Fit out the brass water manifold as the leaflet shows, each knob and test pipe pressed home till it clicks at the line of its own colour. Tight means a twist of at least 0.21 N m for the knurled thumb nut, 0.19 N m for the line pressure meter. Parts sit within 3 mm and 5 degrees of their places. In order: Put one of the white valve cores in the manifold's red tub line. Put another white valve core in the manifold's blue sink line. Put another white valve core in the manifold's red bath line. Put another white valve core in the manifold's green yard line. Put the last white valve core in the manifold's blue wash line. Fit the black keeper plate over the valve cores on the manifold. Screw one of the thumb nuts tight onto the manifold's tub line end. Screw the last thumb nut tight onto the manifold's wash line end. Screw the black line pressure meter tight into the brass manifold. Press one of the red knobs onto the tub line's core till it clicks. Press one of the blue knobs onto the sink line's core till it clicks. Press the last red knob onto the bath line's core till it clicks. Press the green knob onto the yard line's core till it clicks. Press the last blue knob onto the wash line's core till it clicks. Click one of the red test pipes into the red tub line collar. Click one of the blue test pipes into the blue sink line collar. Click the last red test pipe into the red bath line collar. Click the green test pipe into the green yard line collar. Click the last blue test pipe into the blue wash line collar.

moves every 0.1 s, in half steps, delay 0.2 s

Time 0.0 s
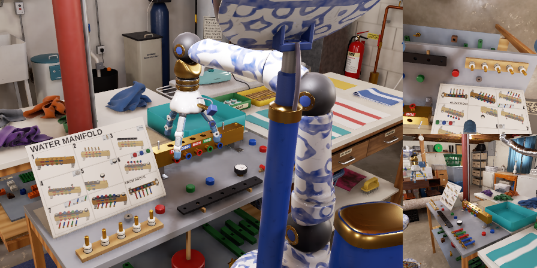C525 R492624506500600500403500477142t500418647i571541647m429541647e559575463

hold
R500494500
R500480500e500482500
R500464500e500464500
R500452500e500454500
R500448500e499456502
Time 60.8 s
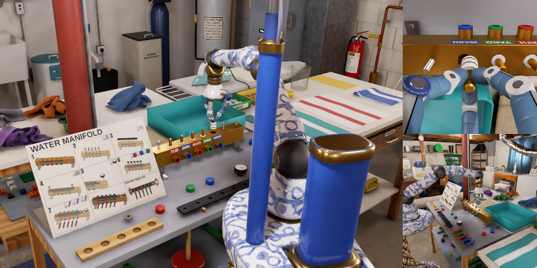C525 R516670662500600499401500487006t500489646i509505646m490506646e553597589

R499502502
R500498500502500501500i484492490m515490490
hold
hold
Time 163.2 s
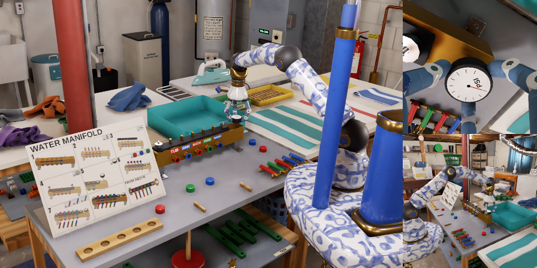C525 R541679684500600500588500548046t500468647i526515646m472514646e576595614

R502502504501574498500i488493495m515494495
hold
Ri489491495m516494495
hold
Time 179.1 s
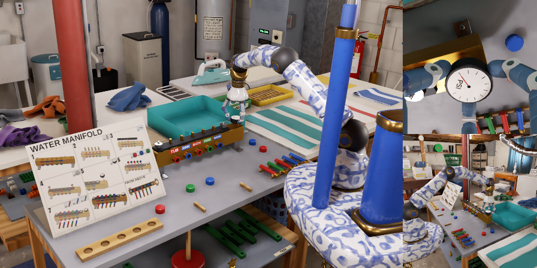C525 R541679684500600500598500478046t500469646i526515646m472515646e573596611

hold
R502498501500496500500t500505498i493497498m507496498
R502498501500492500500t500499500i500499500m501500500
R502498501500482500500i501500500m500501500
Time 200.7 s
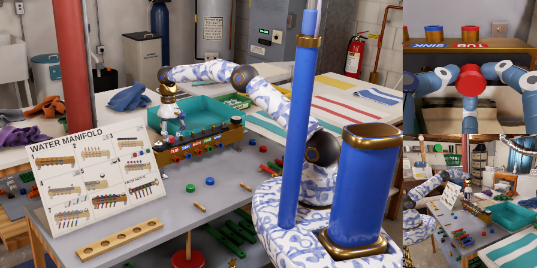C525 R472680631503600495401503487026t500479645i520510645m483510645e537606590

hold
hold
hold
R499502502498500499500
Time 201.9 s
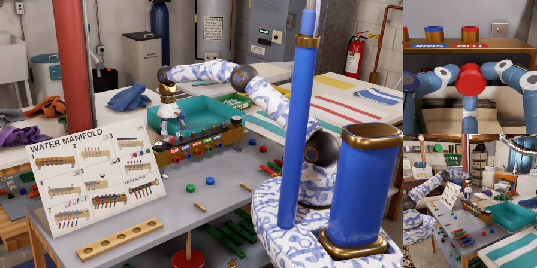C525 R472680631504600494401503487026t500479646i520510645m483510645e537606590

hold
R500498500
hold
hold
hold
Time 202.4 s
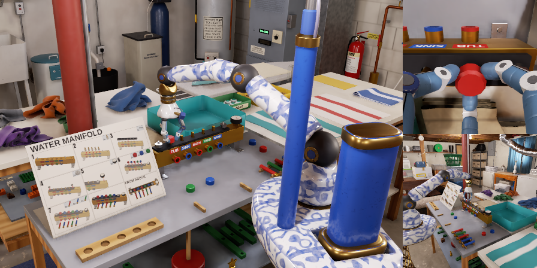C525 R472680631504600494401503487026t500479646i520510645m483510645e537606590

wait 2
Rt500515493i480490490m519489490
Rt500505498i493496497m507496497
Rt500499500i501500500m499500500
R501500498t500499500i501501500m499501500
Rt500499500i501501500m499501500
Rt500498500i501501500m499501500
Rt500494500i504503500m495503500
Rt500494500i504504500m494504500
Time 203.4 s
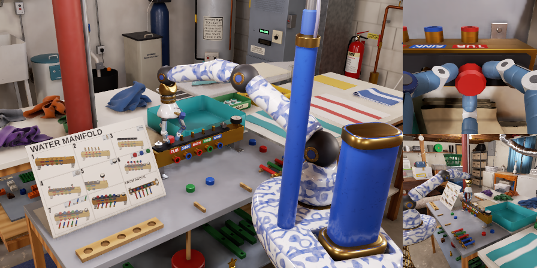C525 R472679630504600494401503487031t500477646i522511646m480511646e537606590

hold
Ri501501501m497502501
R500496500t500499500
R499480502
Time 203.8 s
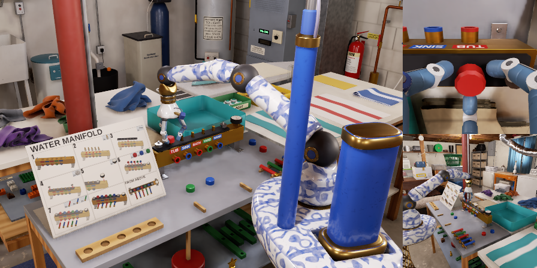C525 R472680630504600494401503487042t500471646i526515646m475515646e537606590

R502462501
R520456491i500501500
R542460479
R569474463502498501500
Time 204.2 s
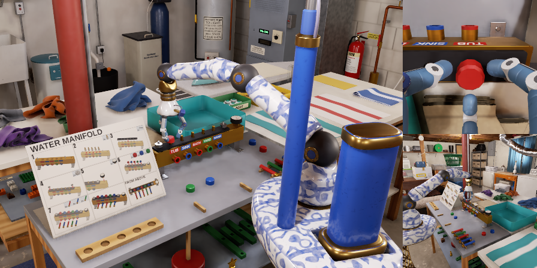C525 R472676631504600494401503487044t500470646i526515647m474515647e537605590

R588492452503498502500
R596522443503500502500
R594548439503500502500
R582566443
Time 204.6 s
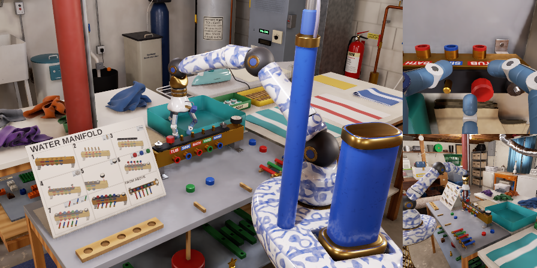C525 R484671624502600496401502486045t500470646i526516647m474515647e549588584

R569572449503498499500
R556572457503498499500
R544564464502500501500
R536558473
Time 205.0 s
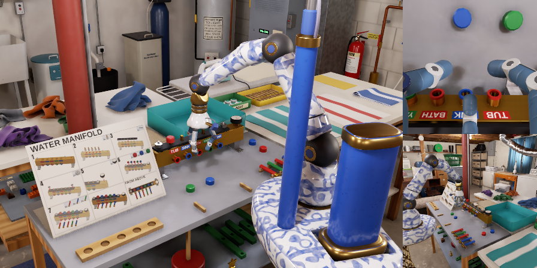C525 R501683612501600499401501485045t500470646i526516647m474515647e560577577

R528550478500500500500
R520542484
R511532490
R505518496
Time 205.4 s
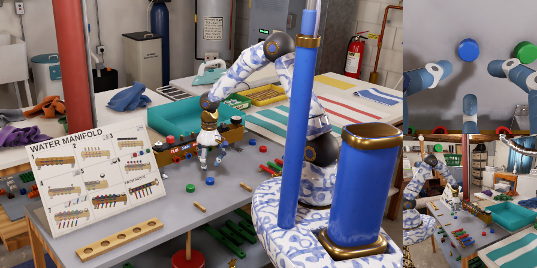C525 R509695606500600500401500485045t500470646i526516647m474515647e560577577

R500506500
hold
hold
R500514500
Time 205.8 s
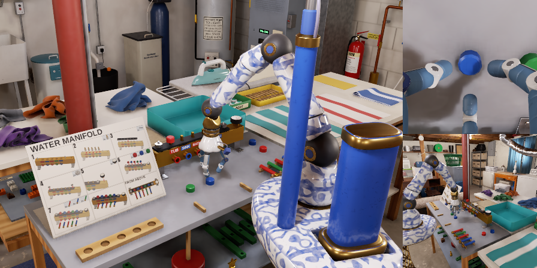C525 R511701604500600500401500485045t500470646i526516647m474515647e559578578

R501528498
R501536498502500501500
R501536498
R501530498
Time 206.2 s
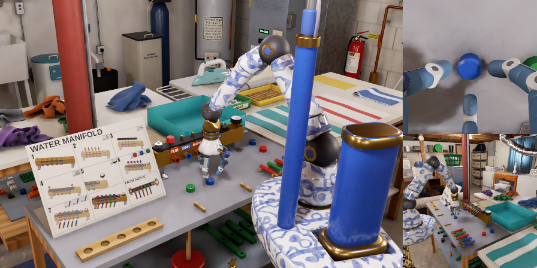C525 R511705604500600500401500485045t500470646i526516647m474515647e557579579

R500524500
R500512500
hold
hold
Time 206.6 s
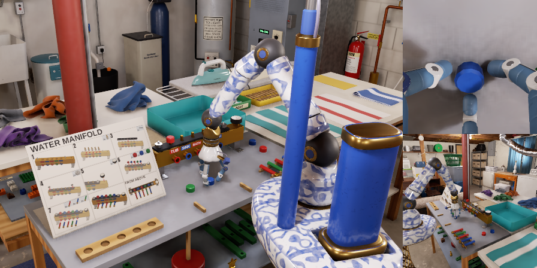C525 R511710604500600500401500485045t500470646i526516647m474515647e554582581

hold
Rt500502500i497498500m502498500
Rt500504500i496497500m504497500
Rt500504500i496497500m504497500
Rt500504500i495497500m505498500
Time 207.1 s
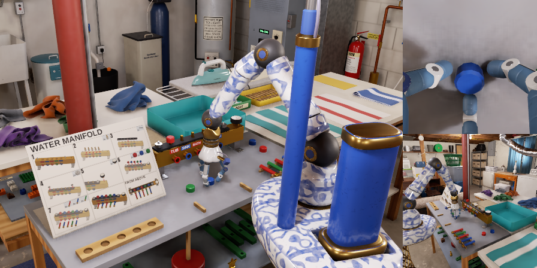C525 R511711604500600500401500485042t500471646i525515647m475515647e554583581

Rt500504500i495497500m505498500
Rt500504500i495497500m505498500
Rt500502500i499500500m502499500
Rt500507497i490494495m510494495
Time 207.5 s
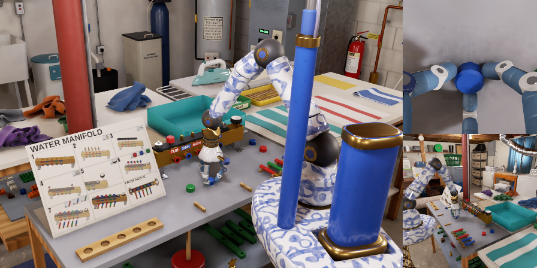C525 R511711604500600500401500485031t500476647i520511647m480512647e554583581

Rt500515493i480488488m520488488
Rt500521490i473484483m527484483
R500498500i474486484m525485484
R500484500t500520490
R498468503
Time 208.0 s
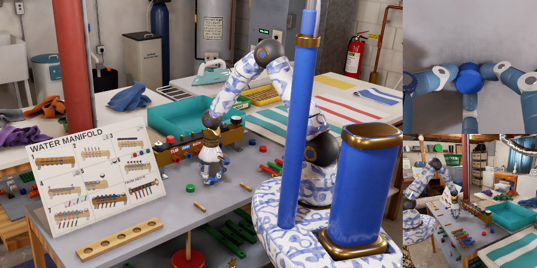C525 R511711604500600500401500485027t500477646i518510646m482511646e554583581

R490454515
R478444531
R467432543
R461420549
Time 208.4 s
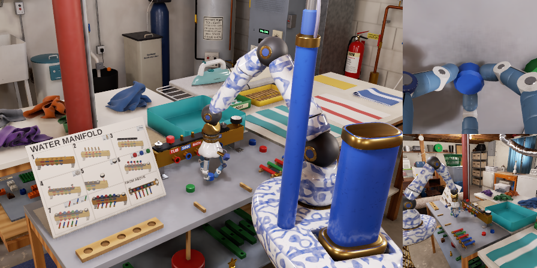C525 R510705605500600501401500485027t500477646i518510646m482511646e557580580

R458410554498502499500
R453410558
R448418562
R447432564
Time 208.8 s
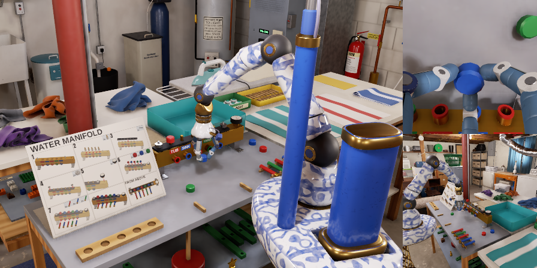C525 R502688615500600500401500486027t500478646i518510646m482511646e559579580

R448450562
R449464557
R453478551
R459488545
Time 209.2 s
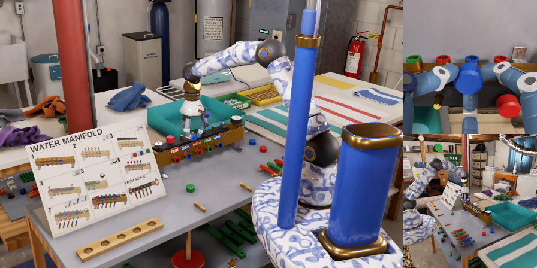C525 R493674627500600499401500486027t500478646i518510646m482511646e555584585

R472500532502502501500
R483508520
R492508509
hold
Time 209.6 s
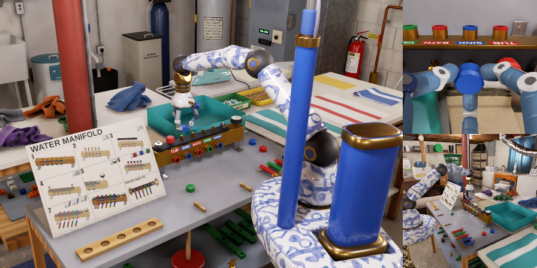C525 R484670638500600499401500486027t500478646i518510646m482511646e548594590

hold
hold
hold
R500504500
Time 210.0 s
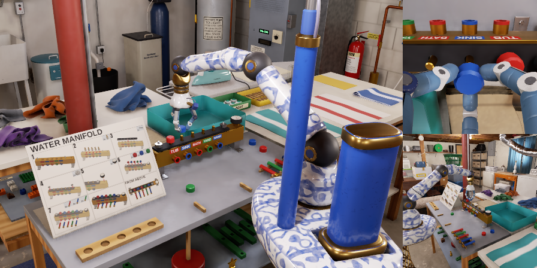C525 R482671639500600500401500487027t500478646i518510646m482511646e547595591

R500508500
R498510499m524484484
R500510500
R501510498
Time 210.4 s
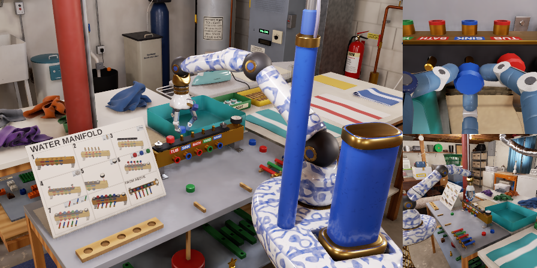C525 R482672639500600500401500487027t500478646i518510646m482511646e547596591

R501512498
R500512500
R500510500
R500510500
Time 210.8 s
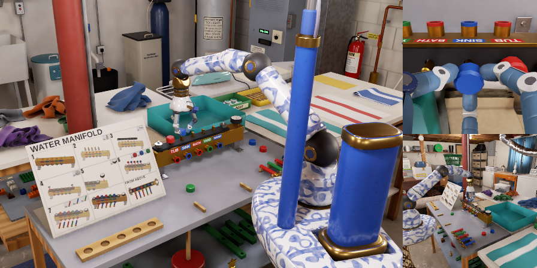C525 R482674638500600500401500487027t500477646i518510646m481511646e546596591

R500510500
R500512500
R500512500
R500510500
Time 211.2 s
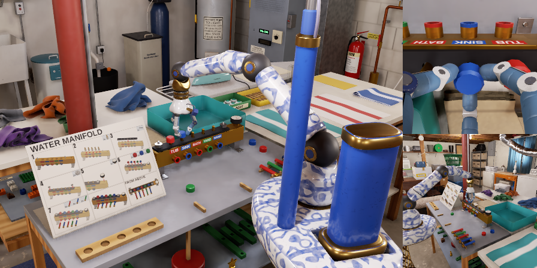C525 R482677639500600500401500487027t500477646i518510646m481511646e546597591

R500510500
R502514501
R502518501
R500520500i476487485m524484485
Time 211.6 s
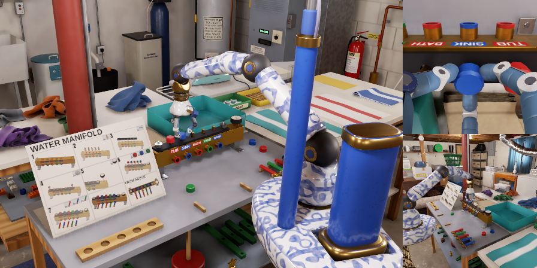C525 R482679639500600500401500487027t500478646i518510646m481511646e546597592

R500520500
R500522500i477487487m523485486
R500526500i476486486m524486486
R500528500
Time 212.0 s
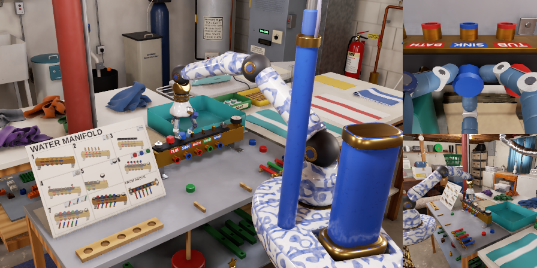C525 R482680639500600500401500487025t500478645i517510645m482510645e546597592

R499502502500500500500
hold
hold
hold
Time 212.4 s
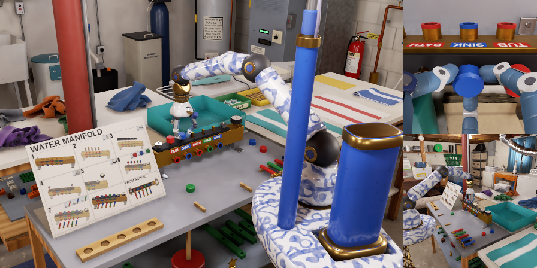C525 R482680639500600501401500487025t500478645i517510645m483511645e546597592

hold
hold
R502498501498500499500
R502494501
R502494501
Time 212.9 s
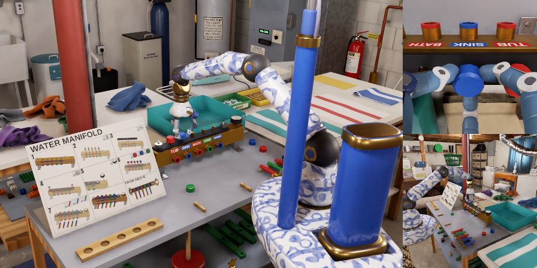C525 R482680639500600500401500487025t500478645i517510645m483511645e546597592

hold
hold
R500498500
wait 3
R500500500
hold
hold
Ri475487484
Rt500514494i482491490m517489490
Rt500504499i494497498m505497498
Rt500499500i501500500m499500500
Rt500499500m499501500
Rt500499500i501501500m499501500
Rt500498500i501501500m499501500
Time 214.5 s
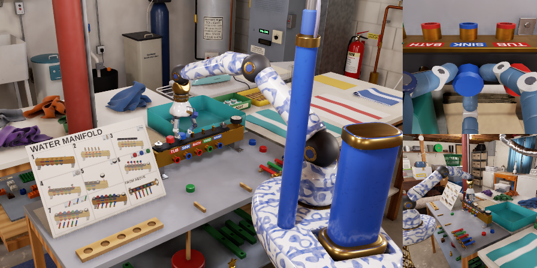C525 R482680639500600500401500487029t500476646i519510646m481512646e546597592

Rt500495500i506504500m495503500
Rt500494500i507504500m494503500
Rt500497500
Rm497501501
R500494500i501501501
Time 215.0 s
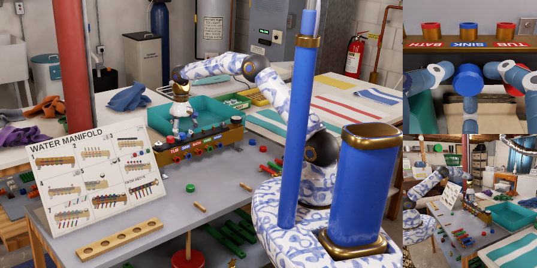C525 R482680639500600500401500487037t500472646i522513646m478514646e546597592

R502476501
R507460500
R528458504500498500500
R557466508
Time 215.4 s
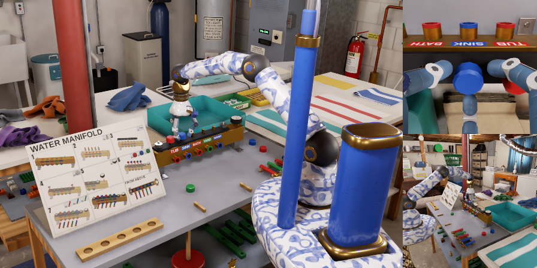C525 R482679639500600500401500487044t500470646i527515646m474515647e546597592

R588476514500496500500
R610484518500494500500
R624492522498494499500
R629500526499494497500
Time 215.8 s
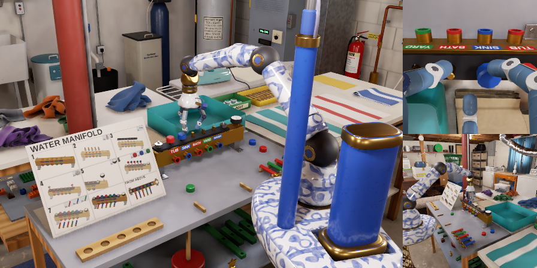C525 R493671640500600500401500485044t500470646i526515647m474515647e554589590

R630512527499492497500
R626522529498492499500
R623534534498492499500
R620544539500492500500
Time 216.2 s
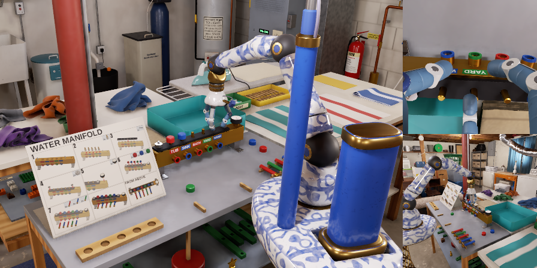C525 R516670645500600500402500481044t500470646i526515647m474515647e570579588

R614552545501492498500
R608556550501492498500
R595558556501494498500
R583554560500494500500
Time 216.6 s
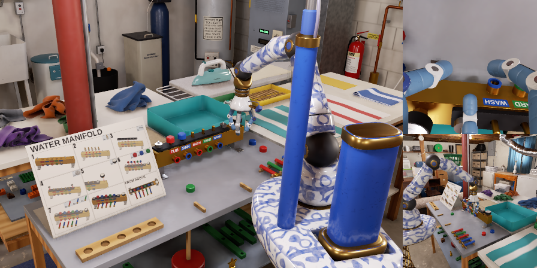C525 R545680653500600500403500474044t500470646i526515647m474515647e580579591

R571548560500494500500
R558542558
R545534553503498499500
R536530544503498499500
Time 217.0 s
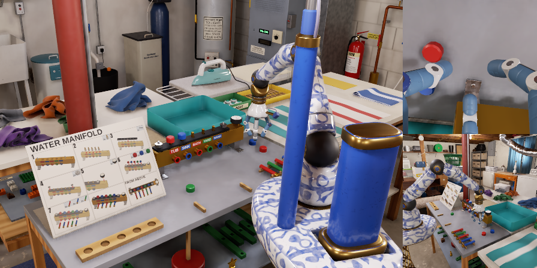C525 R563691665500600499405500469044t500470646i526515647m474515647e588586600

R524528530
R512524518
R505514508
hold
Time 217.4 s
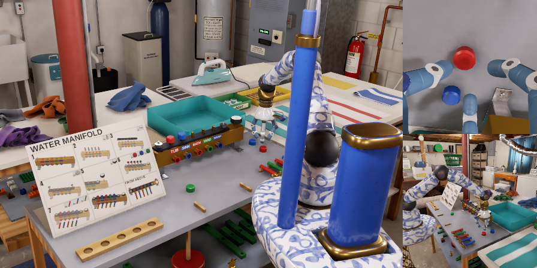C525 R571698674500600500405500468044t500470646i526515647m474515647e591594607

hold
hold
hold
R501514498
R502528497
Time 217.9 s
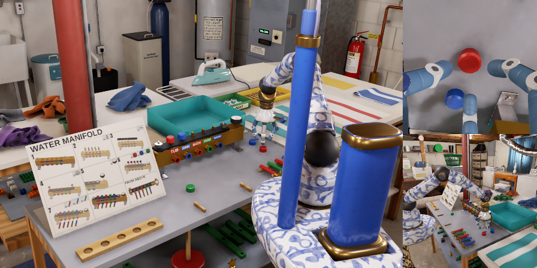C525 R572700676500600500405500468044t500470646i526515647m474515647e591595608

R504538498
R503536499
R501532498
R500524500
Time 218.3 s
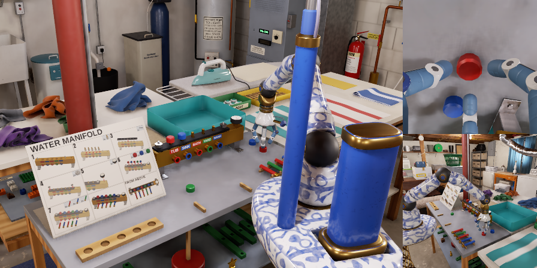C525 R572704675500600500405500468044t500470646i526515647m474515647e591597610

R500514500
hold
hold
hold
